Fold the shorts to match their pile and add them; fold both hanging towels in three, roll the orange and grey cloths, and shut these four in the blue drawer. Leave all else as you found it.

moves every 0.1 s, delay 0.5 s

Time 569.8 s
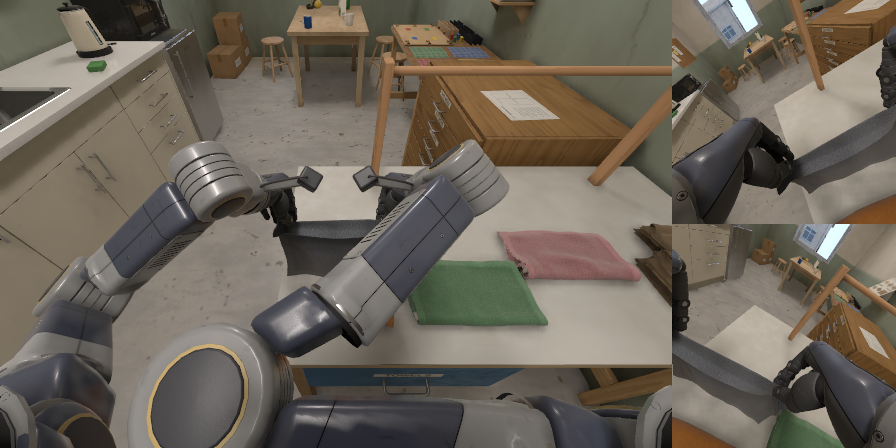C548 R523595337484599506500494600000t517538624i522551626m508554626r487547621l473548610e479560257 L477595337515599507501506400000t517462624i522447626m503448625r488453621l472451609e407592296 E500548

hold
hold
hold
hold
hold
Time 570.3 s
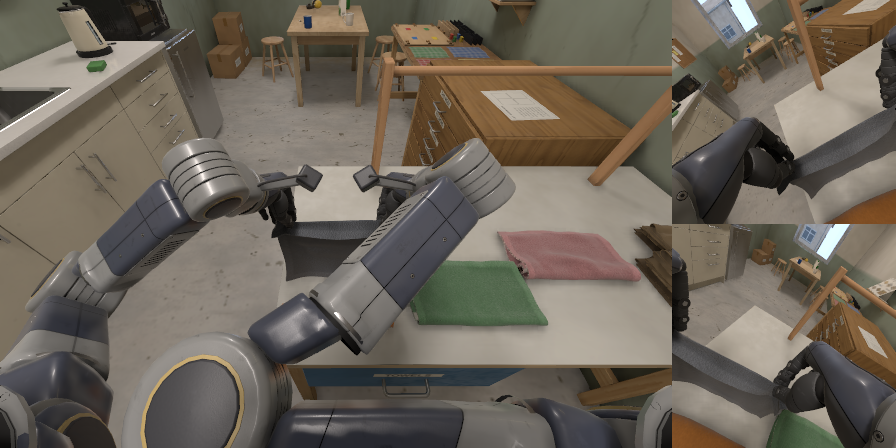C548 R523594337484599506500494600000t517538624i522551626m508554626r487547621l473548610e479559257 L477594337515599506501506400000t517462624i522447626m503448625r488453621l472451609e406590297 E500548

hold
hold
hold
hold
R502505503 L502505503501500500500
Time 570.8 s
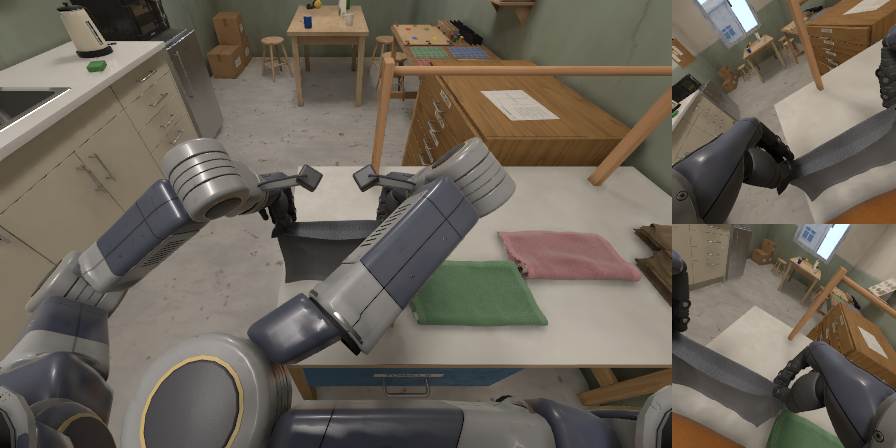C548 R523594337484599506500494600000t517538624i522551626m508554626r487547621l473548610e479559257 L477594337515599506501506400000t517462624i522447626m503448625r488453621l472451609e406590297 E500548

R503511507501499500500 L502511507
R503515511 L502514510501501500500
R502515513501500500500 L502515512
R501515514 L501515514501500500500
R501516516501500500500 L501516516
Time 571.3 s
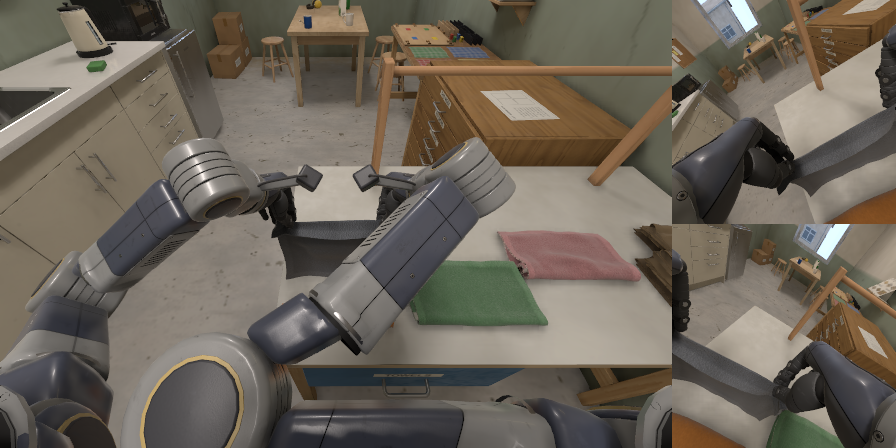C548 R523595337484599506500494600000t517538624i522551626m508554626r487547621l473548610e479560257 L477595337515599507501507400000t517462624i522447626m503448625r488453621l472451609e406591296 E500548

R501517518502500500500e505507513 L500516519502500500500
R501517520 L500517520e499506495
R501517521502500500500 L500518520502500500500e500505495
R501519521503500500500 L501519521503500500500e501506495
R501520520 L501520521503500500500
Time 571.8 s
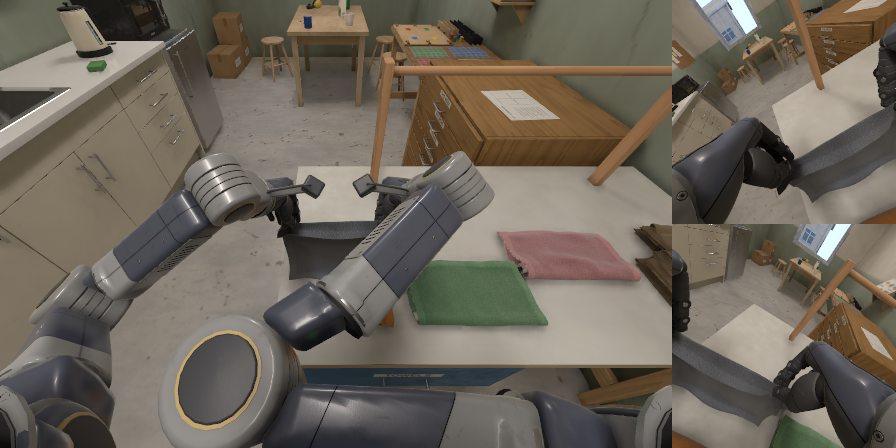C548 R524604345484598507499492600000t517538624i522551626m508554626r487547621l473548610e481565263 L478604345516598508500508400000t517462624i522447626m503448625r488453621l472451609e406596293 E500548

R501520520503500500500 L500519521
R501520521503500500500 L500520521503500500500
R501520521503500500500 L501520521
R501519521503500500500 L501519521503499500500
R501518521503500500500 L501518521503499500500
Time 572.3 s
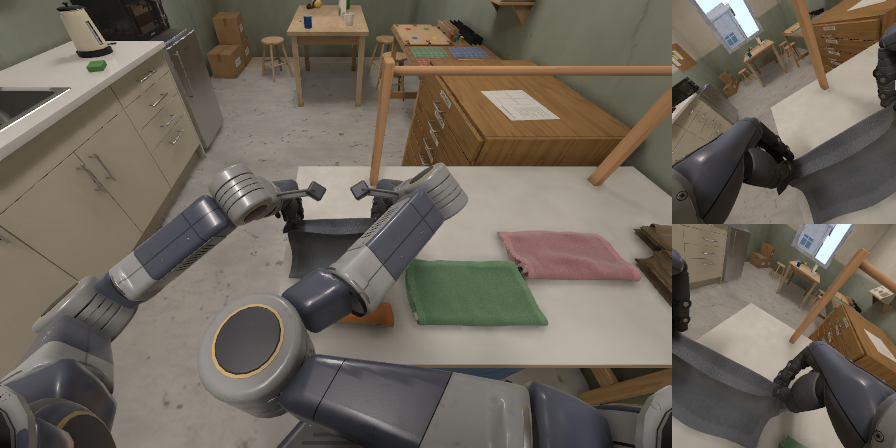C548 R524614357484598511499489599000t517538624i522551626m508554626r487547621l473548610e483570269 L478614357516598511500512401000t517462624i522447626m503448625r488453621l472451609e406600290 E500548

R501518520504500500500 L501518520504500500500e504503500
R501517519505500500500 L500517519505500500500
R501516518505500500500 L500516518505500500500
R501515518505501500500e509510509 L501515517505500500500
R501514517505501500500 L501513517505500500500
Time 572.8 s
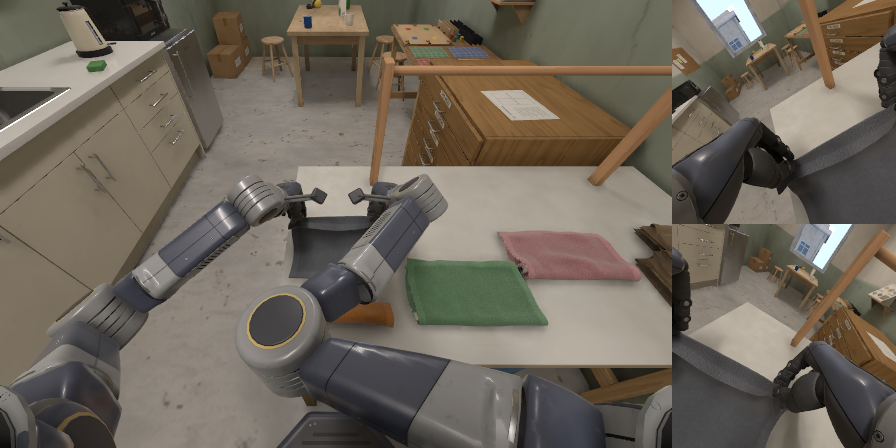C548 R524625369484598515499484599000t517538624i522551626m508554626r487547621l473548610e488578275 L478625369516598515500516401000t517462624i522447626m503447625r488453621l472451609e409604289 E500548

R501513515504500500500 L500512516504500500500m502512494
R501511513504500500500 L500511514504500500500
R501508511503500500500 L500509511504500500500
R501504506502500500500 L501505506
hold
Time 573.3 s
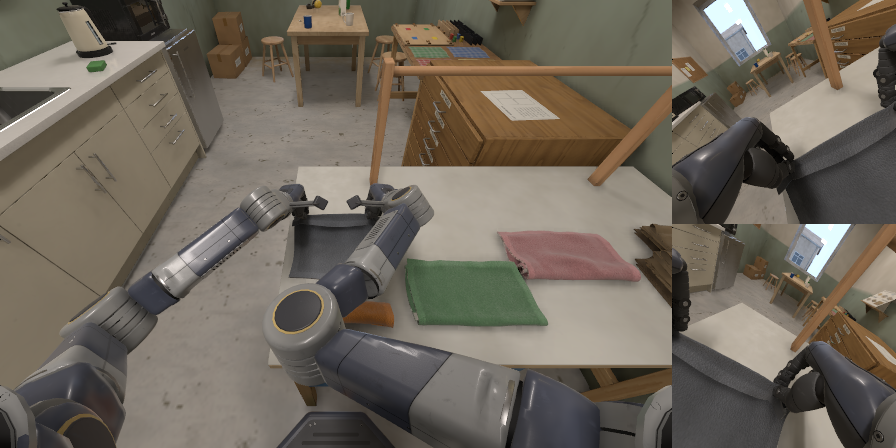C548 R524634380485596523500476597000t517538624i522551626m508554626r487547621l473548610e492585279 L478634380516596523500524403000t517461624i522447627m503447625r488453621l472451609e412606289 E500548

hold
R500499499 L500498498
R500500499501500500500
R500500498503500500500 L500500498503499501500
R501499497506500501500 L500500497506499501500
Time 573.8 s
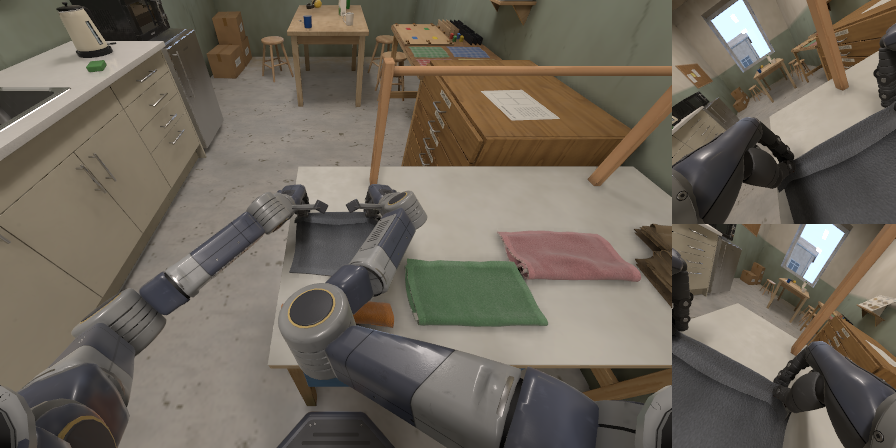C548 R524638385484595527500472596000t517538624i522551626m508554626r487547621l473548610e495589281 L478639385516595528500528404000t518461624i522446627m507447625r488453621l472451609e414608289 E500548

R501499496509500501500 L500500495508500500500
R501500495510500500500e501518486 L500499494510500500500e499512486
R500501494511500500500e503520484 L500500494511500500500
R501501494511500500500 L500500494511500500500
R501502493512499500500 L500501494511500500500
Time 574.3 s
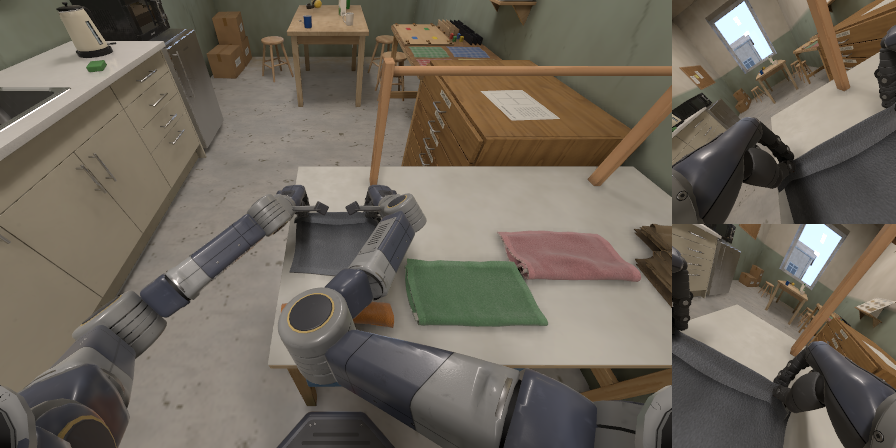C548 R523638385484594531500468595000t517538624i522551626m508554626r487547621l473548610e495591279 L477639385515594532501532405000t518461624i522446627m507447625r488453621l472451609e414609287 E500548

R501501493512500500500 L501500493512500500500
R501501492512500500500 L500501493512500500500
R501501492512500500500 L500501493512500500500
R501502493511500501500 L500502493511499500500
R500502494510500501500 L501502493510499501500e515516477
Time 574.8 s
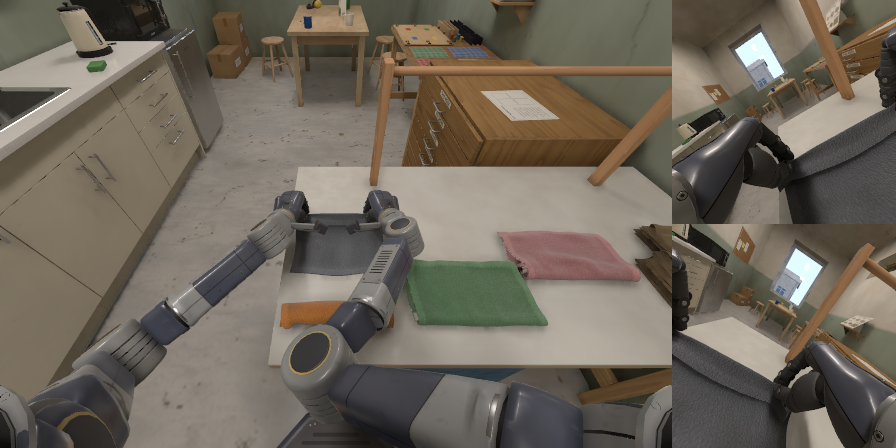C548 R523639383484585550499450586000t517538624i522552626m508554626r487547621l473548610e497604268 L477639383515586549501550413000t518461624i522446627m507447626r488453621l472451609e415618278 E500548

R500502494509500500500 L500502494509500501500e514513480
R501502494508500500500 L500502494508500500500e514510482
L500501496505500500500e509505489
Le503502497
R500499499 L500499499
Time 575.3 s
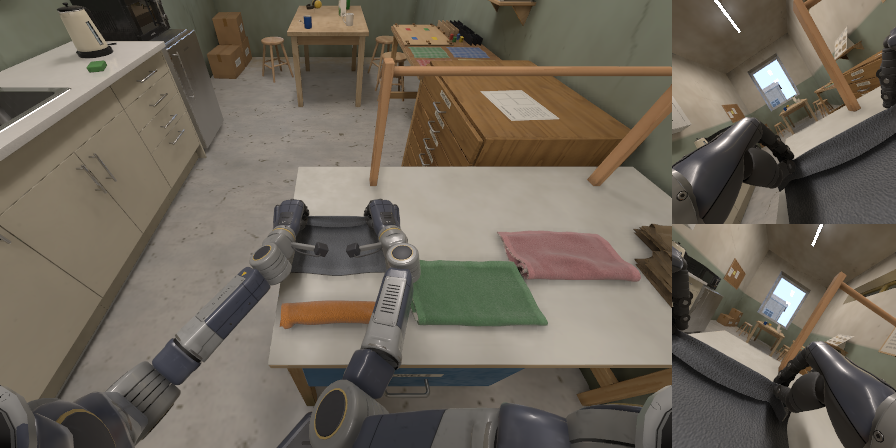C548 R523639380484572567499432573000t517538624i522552626m508554626r487547621l473548610e508619255 L477639380515572567501568427000t518461624i522446627m507446626r488453621l472451609e423628264 E500548

hold
hold
hold
hold
R501499499 L500499499
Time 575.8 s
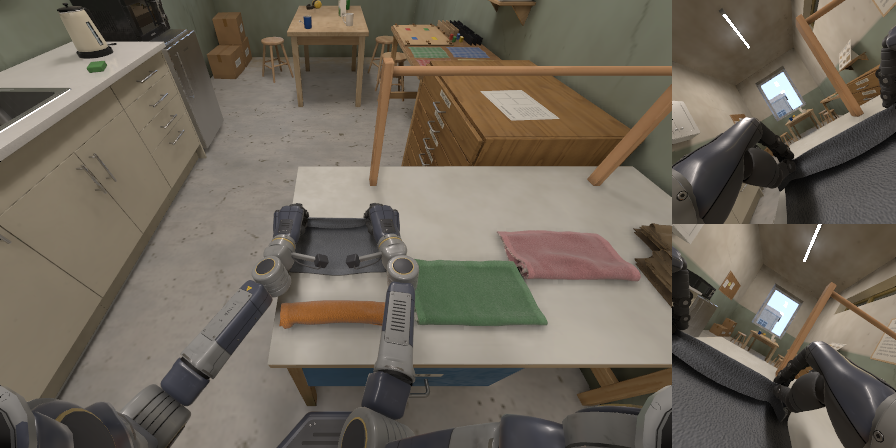C548 R523640379484569571499428569000t517538624i522552626m508553626r487547621l473548610e515625251 L477640379515568571501572431000t518461624i522445627m507446626r488453621l472451609e426631259 E500548

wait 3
R501501498 L500500499
R501503498 L500503498499500500500
R500504498499500500500 L500505498
R501504497e497498500 L500505498
R501505496499500500500 L501505497499501500500
R501505496 L501505496
R501505495499500500500 L500504495499500501500
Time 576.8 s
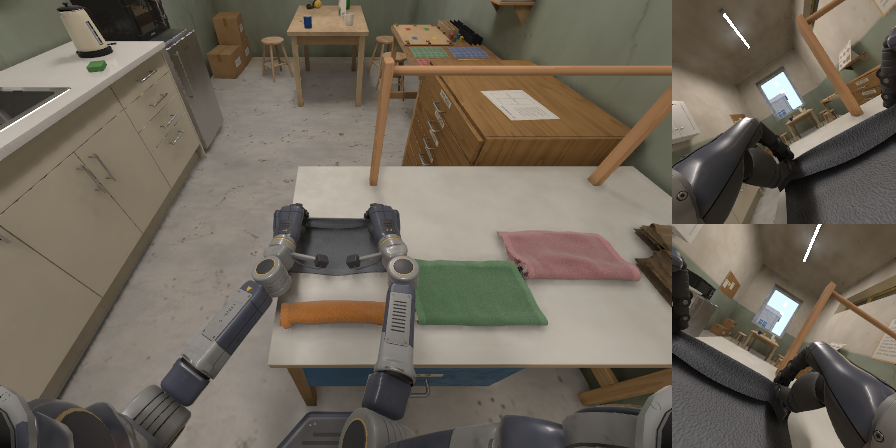C548 R523641379484569571499428570000t517538624i522552626m508553626r487547621l473548610e515625250 L477640379515569571501571430000t518461624i522446627m507446626r488453621l472451609e426631259 E500548

R500505494 L500504494
R500505494499500500500 L500504494499500500500
R501504494 L500505493
R500504493499500500500 L500504494499500500500
R501504493498500500500 L501504494498500500500
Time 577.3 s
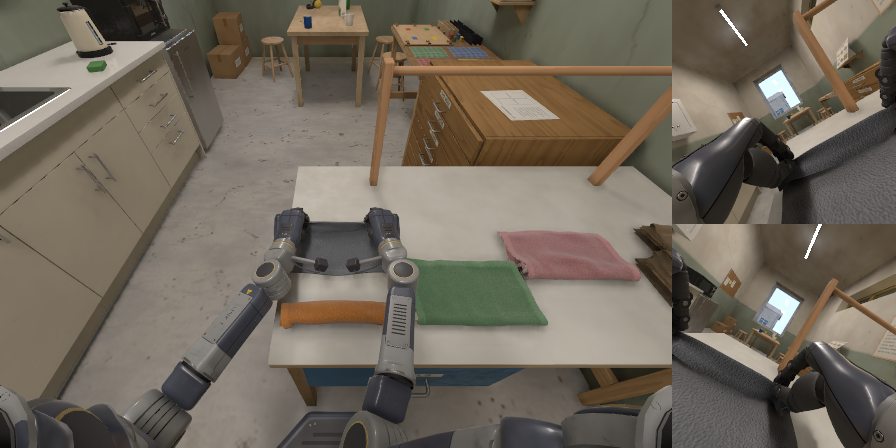C548 R523643378484570570499429571000t517538624i522552626m508553626r487547621l473548610e515626249 L477643377515570569500570429000t518461624i522446627m507446626r488453621l472451609e427631257 E500548

R501504494498500500500 L500504494498500500500
R500503495498500500500 L500504495498500500500
R500503495 L500502495
R500502496499500500500 L500501496
L500501497499500500500
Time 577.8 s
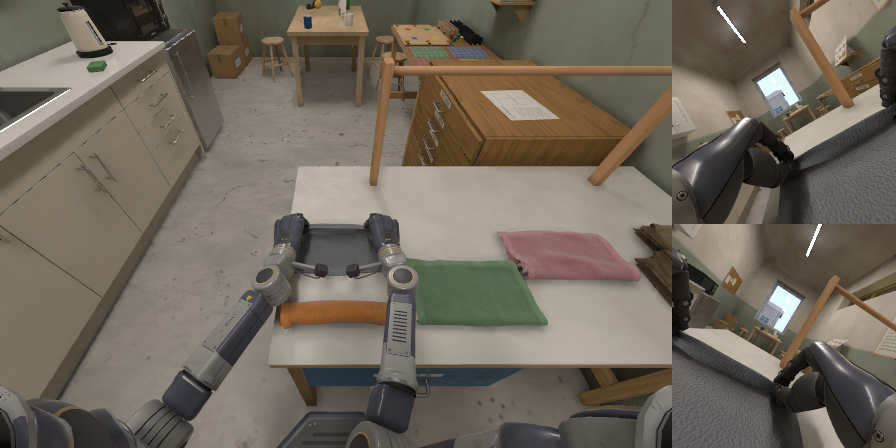C548 R523646374484572568500431573000t517538624i522552626m508553626r487547621l473548610e516626246 L477646374516572567500568427000t518461624i522446627m507446626r488453621l472451609e429632254 E500548

hold
R501500499
hold
hold
hold
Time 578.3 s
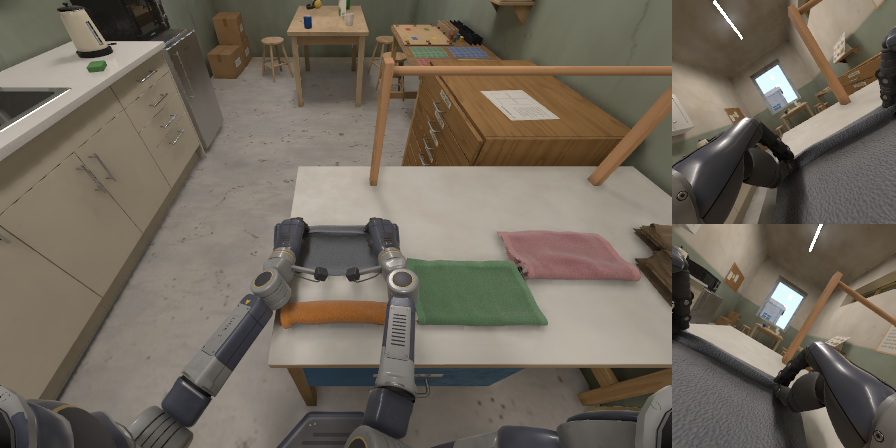C548 R523648373484573566499433574000t517538624i522552626m508553626r487547622l473548610e515626245 L477648373516574566500567425000t518461624i522446627m508446626r488453621l472451609e429633252 E500548

R500499499493501500500t504538479i497478489m497489494r500503501l499503500 L500499499494499500500t503463479i497525488m497511493r499498501l500497501
R500499498486501500500t501517492i499496497m497501498r500509500l498509501 L501499498488499501500t500484492i499507496m497499497r499487502l498489502
R500499497483500500500t499490500i499516500m497516500r498527502l498521501 L500500497484500501500t498511500i499487500m498486500r499476502l499478501
R500499497483500500500t499479500i499522499m498522500r499525500l499523500 L500500497483500500500t498521500i499481499m500480500r500474501l500478500e474480534
R501499498484500500500t499475501i499522498m499521500r501518500l501516499 L501499498483500500500t498525501i499479498m500479500r501484499l502482499
R501498498484500500500t500483501i500514499m499511500r502508498l501508499 L503497498484501500500t499516501m500488500r501492498l501490499
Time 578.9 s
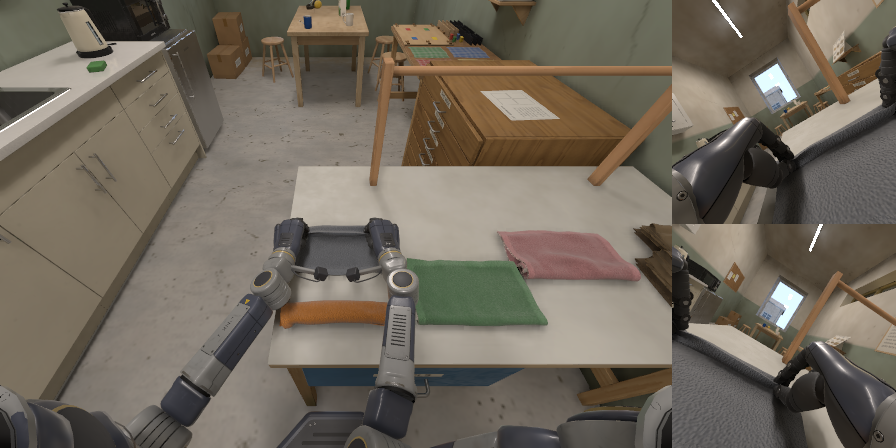C548 R523648373484576563500436577000t516538624i522552626m507553626r487547622l473549610e510623247 L477648373515576563501564423000t518461624i522446627m507446626r488452621l472451609e426632254 E500548

R501498498484500500500t500491500i500504500m500503500r501503499l501506499e486464530 L502498498485501500500t499509500i500495499m500496500l501495499
R501499499485499499500t500494500 L501499498486500500500t499506501i500500501
R501499499487499499500m500499500 L501498499487500500500
R501498498489500500500t499500500i500499500 L501497498488500500500
R500498497491500500500t500502500e498480515 L501498498490500500500t500501500
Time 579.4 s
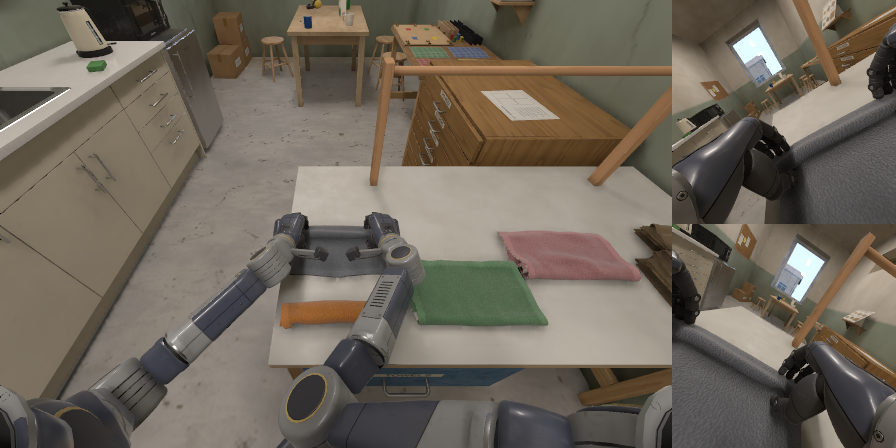C548 R523648371484591538500462592041t515521624i521576625m504576625r487574622l472573610e494603263 L477648371515591538500539408040t515479624i521424625m504424625r487425622l472424610e415622270 E500548

R500498497492500499500t500505500i500498500r500495500l500495500 L501498498493500500500t500497500
R501498497494500500500t501510499i500495499m500498499 L501498497494500500500
R501499497495500500500t500503500i500499500m500499500 L500499496495500500500t501495499i500503499r500506500l500505500
R501499497496500500500t500498500i500501500r500504500l501504500 L501499497497500500500t500498500i500501500r500501500l500499500
Rm500501501 L501499497498500500500r500499500l500499500
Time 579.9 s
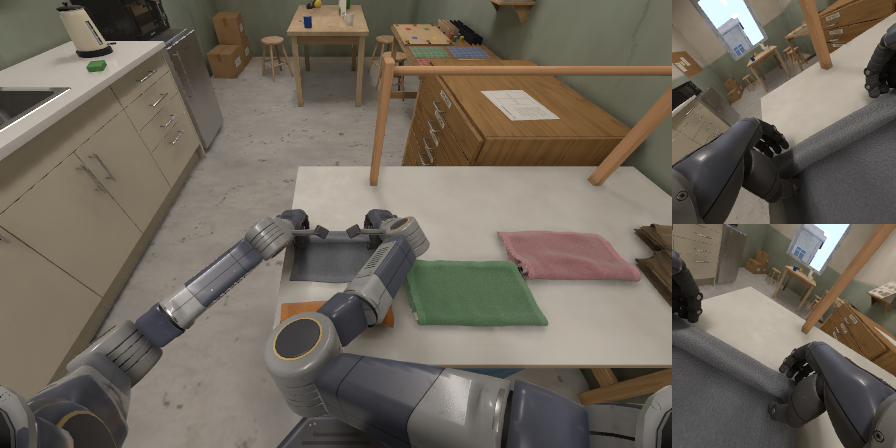C548 R523648369484597516500484599044t515516624i521576625m504576625r487576621l472578609e491589273 L477648369515598516500516401046t514485625i521424626m504424625r488424622l473422609e413614281 E500548

R501499498499500500500 Lt500501500i500499500r500497500
R500500497l500501500
hold
hold
hold
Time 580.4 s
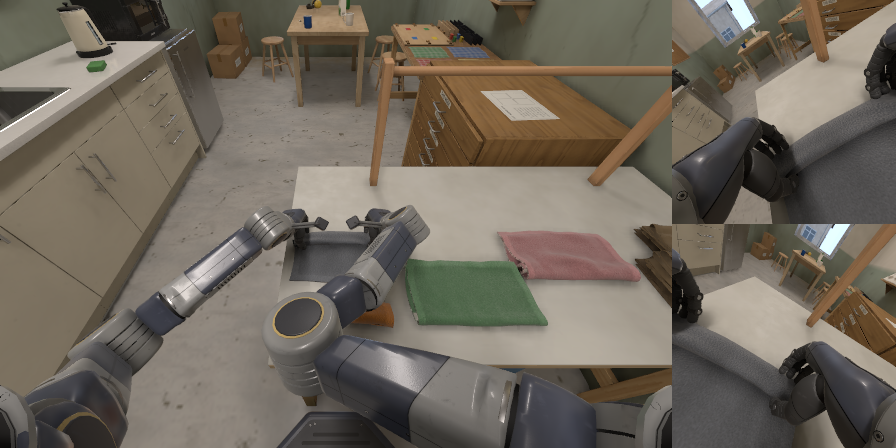C548 R523648368484598507500493600040t515519624i521574625m504575625r487575622l473577609e491586276 L477648368515599508500508400041t515481624i521425626m504424625r488426622l473423609e413613283 E500548

hold
hold
R501500500
L501499498
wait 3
R501496498499500500500t500502500i500499500m500499500r500494500l500494500 L501496499498500500500t500497500i500501500r500505500l500505500
R501492497497500500500t501513498i500494499m500496499 L501493499495500499500t501487498i500506499m500503499e498491510
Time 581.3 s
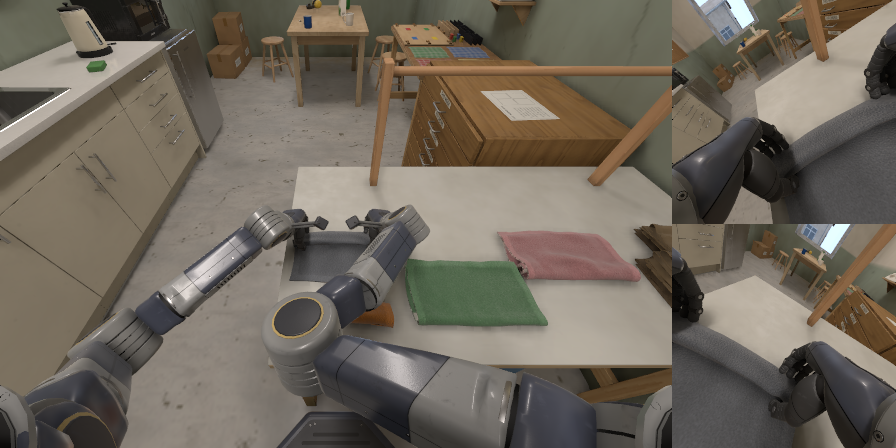C548 R523648368484599507500493600042t515518624i521575625m504576625r487576621l473578609e491586276 L477648368515599508500508400042t515482624i521425625m504424625r488424622l473422609e413613283 E500548

R501491499494499500500t500503500i500499500m500499500l500496500 L500491501493499499500t500496500i500501500m500501500
R500491503493499500500t501514498i500493499m500495499r500497500l500497500 L500491503492499500500t501487498i500507499m500504500r500503500l500503500
R500493507492500500500t499496501i500502500m500501500r500501500l500502500 L501493507492500500500t501487497i500508499m500505500r500503500l500503500
R501495510492500500500i500501500m500499500r500503500l500503500 L501496510493500500500t500505501i500499501m500502501r500498500l500498500
R501498512494500500500i500503501 L501498511494500500500
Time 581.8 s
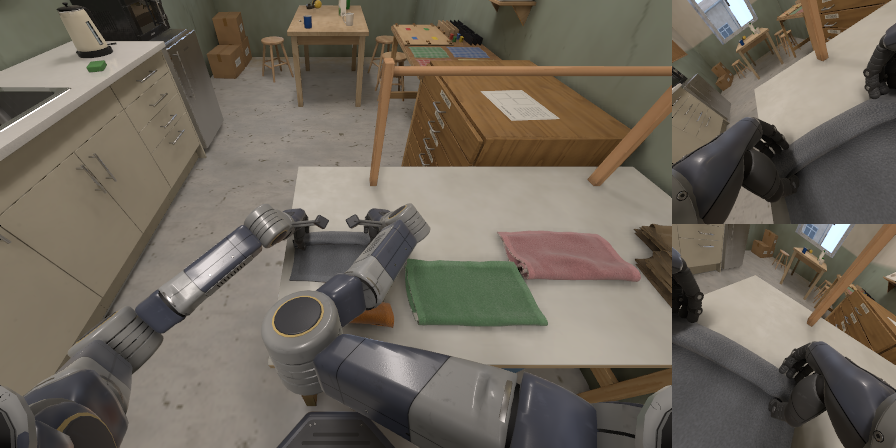C548 R524646367484599503500497600033t516524623i521572625m504574625r487571621l473573609e491584277 L477646367516599503500503400033t515475624i521428625m504425625r488429622l473427609e413611285 E500548

R501500511495500500500t500496501e511494517 L501500510495500500500m500498500
R501502509496500500500e509495513 L500501509496500500500
R500503507 L500502507497500500500
R500502503499500500500 L501501504
R501500500
